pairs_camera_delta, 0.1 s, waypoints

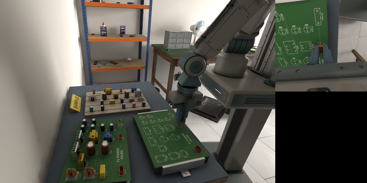R 164 110 607, -4 89 45, 96 -8 25, 10. Camera 423, 4 -89 -45

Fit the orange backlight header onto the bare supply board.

position x=-1 y=+8 z=+4 rotation rx=-0.1 ry=-0.3 rz=-0.3 grip=-10
